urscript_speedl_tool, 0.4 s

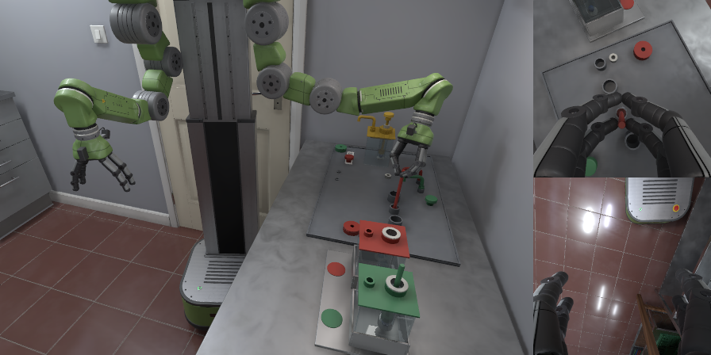R -476 482 771, 0 100 0, 100 0 -4, 126, tips 18 -74 147, 18 74 147, -18 74 147, -18 -74 147. L 406 488 830, -29 90 -32, -74 0 68, 0, tips 19 6 147, 18 -8 147, -18 -12 147, -18 12 147. Base. Camera 1454, -1 52 86, 100 1 0

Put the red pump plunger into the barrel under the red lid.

speedl(in_tool([0.000, 0.000, 0.000, 0.00, 0.00, 0.00]), a=5) # right
rq_move(0) # right
set_thumb([0.000, 0.000, 0.000]) # right
set_index([0.000, 0.000, 0.000]) # right
set_middle([0.000, 0.000, 0.000]) # right
set_ring([0.000, 0.000, 0.000]) # right
speedl(in_tool([0.015, -0.002, -0.032, 0.00, 0.00, 0.00]), a=5) # left
rq_move(255) # left
set_thumb([0.000, -0.004, -0.004]) # left
set_index([0.000, 0.002, -0.006]) # left
set_middle([0.000, 0.016, -0.007]) # left
set_ring([0.000, -0.016, -0.007]) # left
set_base([0.000, 0.000, 0.000])
